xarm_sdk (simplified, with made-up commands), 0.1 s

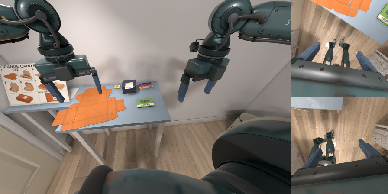R 291 -298 317, 0 0 -100, 0 -100 0, 110. L 439 72 320, 0 0 -100, 0 -100 0, 110. Base. Head -22 40. Camera 108 -33 528, 71 -29 -64, -38 -92 0
right.set_servo_cartesian([291.2, -297.8, 316.7, -179.9, -0.1, -0.1])
right.set_gripper_position(850)
left.set_servo_cartesian([438.5, 72.1, 320.1, -179.9, 0.0, 0.0])
left.set_gripper_position(850)
base.move(0.0, 0.0, 0.0)
head.move(-22.5, 39.8)

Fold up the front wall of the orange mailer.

right.set_servo_cartesian([291.4, -297.3, 316.9, -180.0, 0.0, -0.1])
left.set_servo_cartesian([438.8, 72.6, 320.0, -180.0, 0.0, 0.0])
base.move(28.2, 28.0, -0.8)
